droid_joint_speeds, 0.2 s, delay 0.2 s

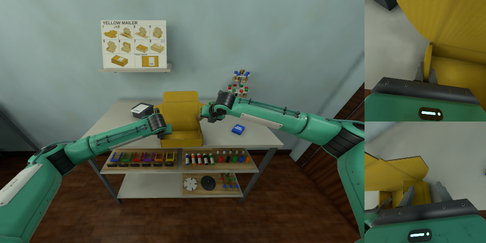R joints 90 39 -85 102 61 -67 71, 709 -130 919, 61 20 -77, 2 -97 -24, 59. L joints 71 31 -75 102 40 -83 69, 696 111 825, 62 1 -79, 3 -100 1, 9. Torso joints 491. Base. Head 0 35. Camera 141 0 1300, 82 0 -57, 0 -100 0

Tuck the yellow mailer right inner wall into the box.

[-0.19, -0.06, 0.02, -0.01, -0.17, 0.17, 0.21, 0.46, 0.00, 0.00, 0.00, 0.00, 0.00, 0.00, 0.00, 1.00, 0.001, 0.000, 0.000, 0.00, 0.00, 0.00]
